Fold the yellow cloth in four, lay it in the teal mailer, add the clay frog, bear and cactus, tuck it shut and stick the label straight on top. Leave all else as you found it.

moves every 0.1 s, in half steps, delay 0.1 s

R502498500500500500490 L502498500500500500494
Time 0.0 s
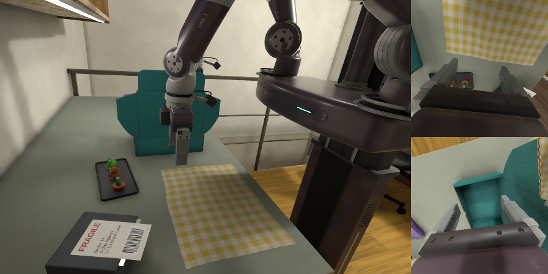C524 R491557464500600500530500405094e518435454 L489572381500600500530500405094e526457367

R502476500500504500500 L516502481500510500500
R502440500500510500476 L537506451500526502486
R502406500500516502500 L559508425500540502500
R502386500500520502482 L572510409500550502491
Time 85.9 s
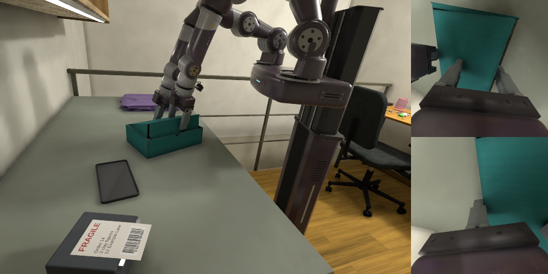C524 R453589480470595494569518429000e502472494 L480579458483596520564527428075e521461437

hold
Re506504500
Re509508504 L505502497
Re516512506
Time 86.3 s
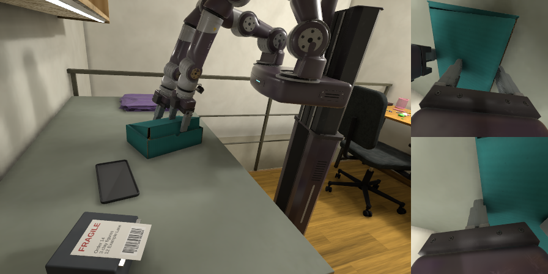C524 R453589480470595494569517429000e502472494 L480581457482596520564527428075e522463437

Re521514509
Re512510505
R501498504497500497500 L505502497495500495500
R495496512492504492500 L505500497486500487500
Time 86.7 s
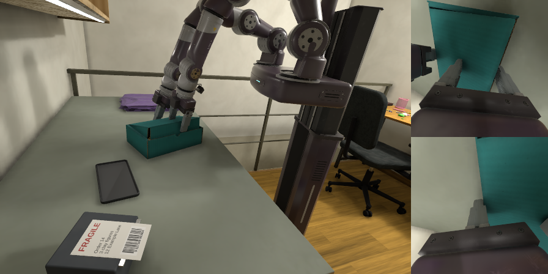C524 R453589480470595494569517429000e503472494 L480581457482596520564527428075e522463437

R487488522486506487500 L505500497478500479500
R482474536481504484500 L508506498473500476500
R486458549482504486515 L511510493474498478514
R502440557490502492500 L514514488482500486500
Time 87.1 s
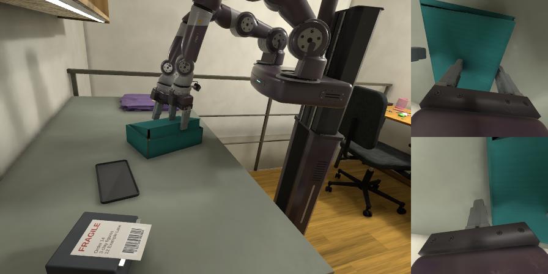C524 R451586485478597487567505426000e500471501 L480580457494600508566510425073e510458443

R522426560498500499516 L513516486493500496500
R539426562 L514518488
R548434560501500498510 L511514493
R550450549501500498500 L505512497
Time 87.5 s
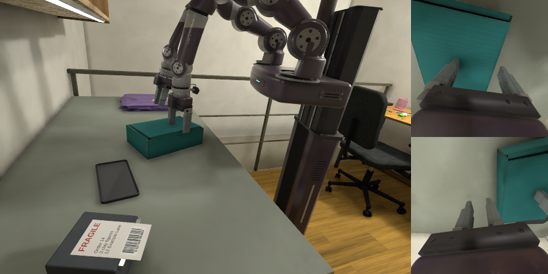C524 R454572498480596482566500425030e504458512 L482583455499600501566501425088e508461445

R542466537 L504510499
R525482518 L504506499
R512494505 L503496497
L503470497
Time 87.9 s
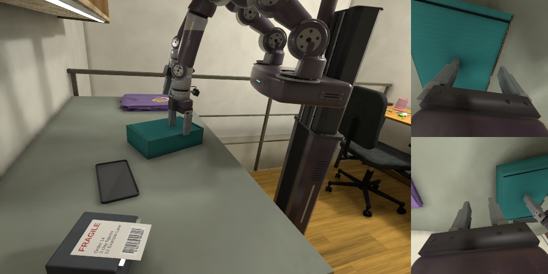C524 R462564506480596483566500425040e510448517 L482585455499600500567501425088e508463445

L499444488500504498492
L494438462500510500500
L487446435500516500486
L481458412500524498500
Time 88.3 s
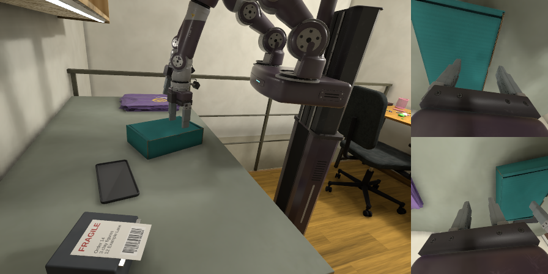C524 R462564506481597483566500425040e510448517 L481576451499600500564501423080e510455442

L478468398500528498486
L477472396498528500500
L479474402498526500492
L483478418498522500500
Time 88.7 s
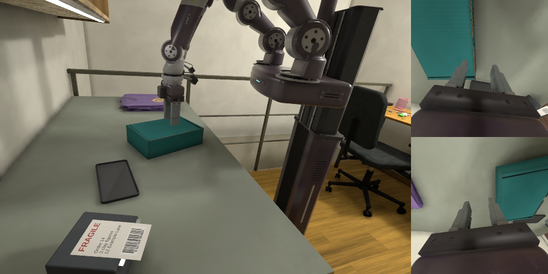C524 R462564506481597483566500425040e510448517 L476568431500600501548501412052e511450427

L488484437498516500500
L493490467
hold
hold
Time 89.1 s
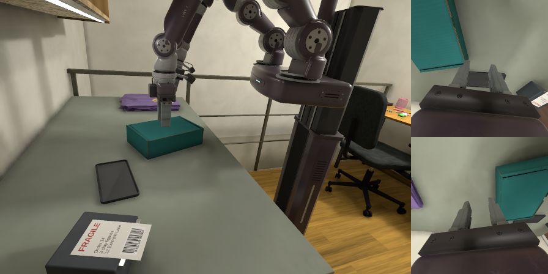C524 R462564506481597483566500425040e510448517 L473565417500600501537501407044e511449419

hold
hold
hold
hold
R504498501
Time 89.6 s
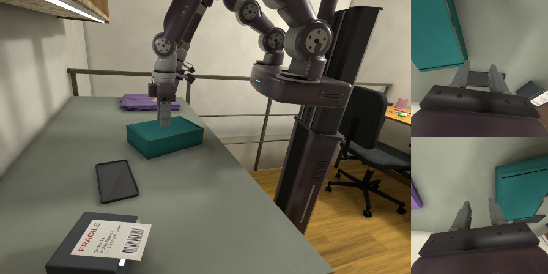C524 R462564506481597483566500425040e510448517 L472565417500600500537500407044e511449419

hold
hold
R502498500
L500500494498502500500
L492502467495510505500
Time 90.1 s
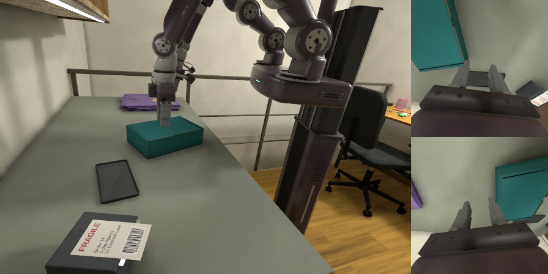C524 R462564506481597483566500425040e510448517 L472565417500600500537500407044e511449419

L477506427491520513500
L468508384483534521500
L464506344475546525500
L467502314468558529500
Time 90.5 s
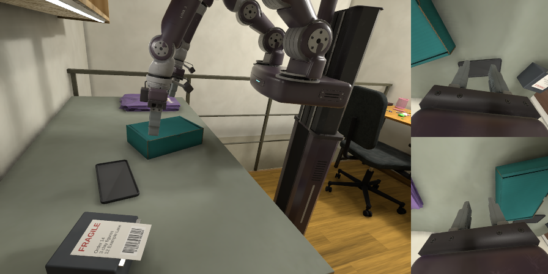C524 R462564506481597483566500425040e510448517 L467567403490599494522496403044e511450412

L479500299460570529500
L499494296456578528500
R502498501 L520488303453582525500
L543486322450584523500
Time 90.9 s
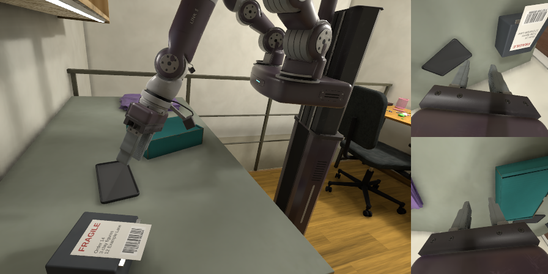C524 R462564506481597483566500425040e510448517 L463568356459589481470467411044e515455389

L569486352450584521500
L589488390453580518500
L601492427459574517500
L603494457467564517500
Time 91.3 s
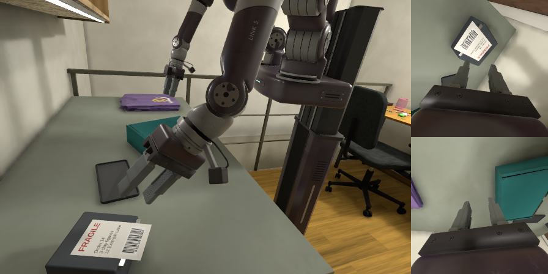C524 R462564506481597483566500425040e510448517 L477566327435574486435436459044e533461366

L596496479475552515500
L579496494480540511500
L556498502486528510500
L532500504493514506500
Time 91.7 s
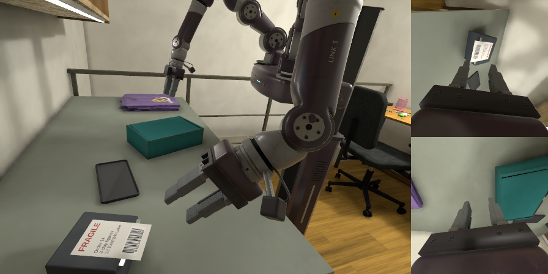C524 R462564506481597483566500425040e510448517 L496565322424565498435424497044e551465355

hold
hold
hold
hold
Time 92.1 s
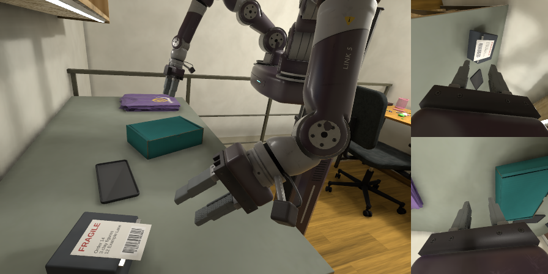C524 R462564506481597483566500425040e510448517 L498565322423564500436423500044e554467353

L485518500500502500500
L467542498
L456558497
L453560495
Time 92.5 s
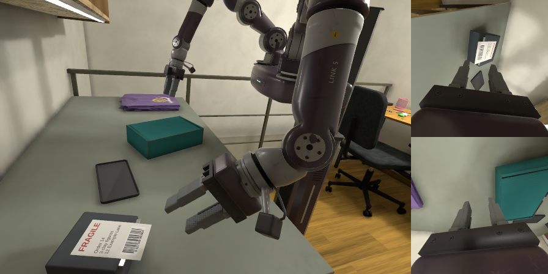C524 R462564506481597483566500425040e510448517 L493571322423564502436423501044e551472352

L451556496
L454546497498500500500
L454530499
L457512501498498500482
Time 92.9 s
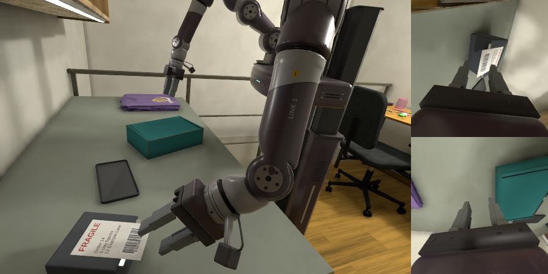C524 R462564506481597483566500425040e510448517 L483583321423564502436423501044e544485352

L471498501
L488490501500500500479
L496486501
L490482501
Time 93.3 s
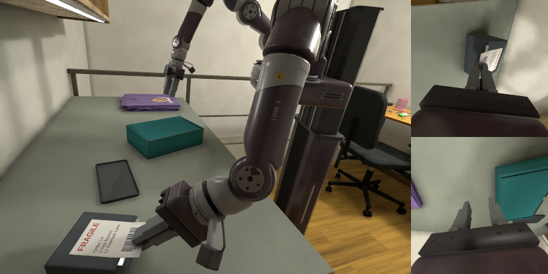C524 R463563506481597483566500425040e510448517 L478583321424565502435424501007e540488353

L490488502498498500493
L498490500
L502498501
L502498501
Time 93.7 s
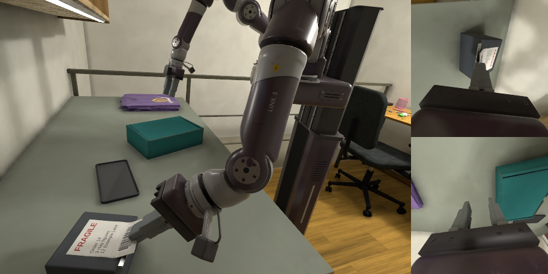C524 R462564506481597483566500425040e510448517 L476581321423564501436423501000e540485354

hold
hold
L503500503501500498500
hold
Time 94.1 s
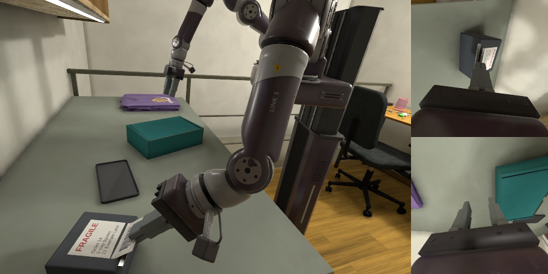C524 R462564506481597483566500425040e510448517 L476580321423564501436423501000e540485354

hold
L509478504
L517454504
L528430505
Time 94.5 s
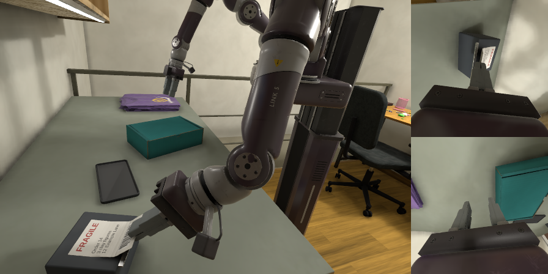C524 R462564506481597483566500425040e510448517 L477578321423564501436423501000e540484354

L528418511
Re500500500 L515426544500496500500e503414520
L502444580500492500500
L491466608500488500500
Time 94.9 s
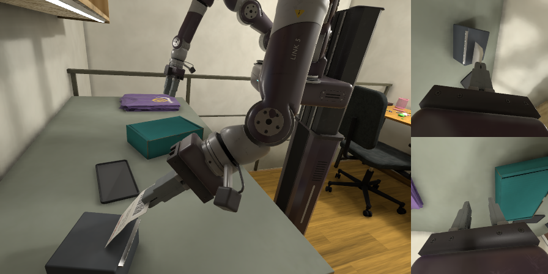C524 R463564506481597483566500425040e510448517 L481563327423564498436423499000e543467357

L482482622502486501500
L481490627502484501500
L483492626500484500500
L485494626500486500500
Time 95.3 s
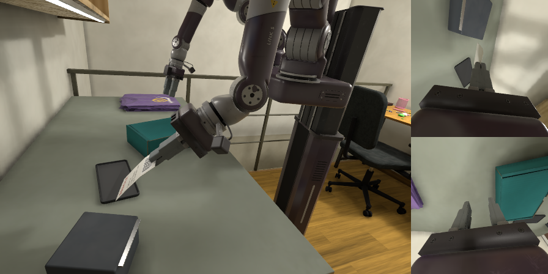C524 R462564506481597483566500425040e510448517 L478559352424564489436423491000e535455369

L483494626502486501500
L482494624502484501500
L486496623500484500500
L488498623500484500500
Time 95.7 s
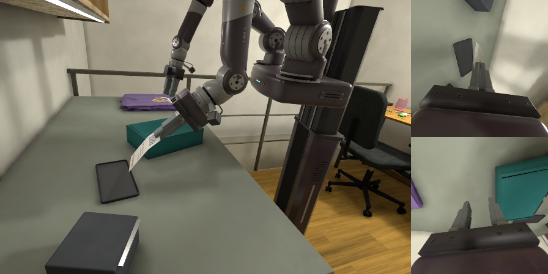C524 R462564506481597483566500425040e510448517 L475558379426565481438424483000e523452389

L488500623500482500500
L488502623500482500500
L488502623500482500500
L490504622500480500500
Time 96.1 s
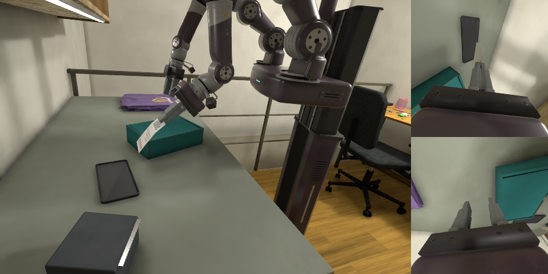C524 R462564506481597483566500425040e510448517 L473559403429565472440424477000e514452419

L492506622500480500500
L494508621500480500500
L494510621500480500500
L495510623500480500500
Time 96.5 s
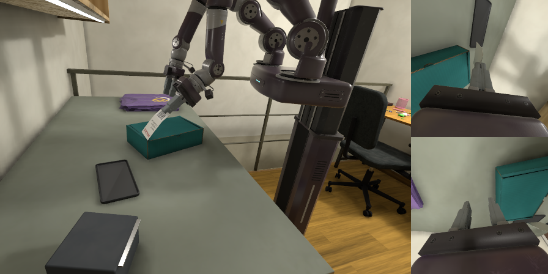C524 R462564506481597483566500425040e510448517 L471560433435564459445423467000e516454449

L495510619502480501500
L498510604502482500500
L499508583502486500500
L499504546502492500500
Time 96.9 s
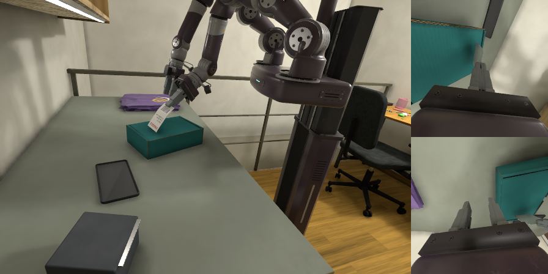C524 R462564506481597483566500425040e510448517 L471563458441564451450423459000e522460469

L501500512
hold
hold
hold
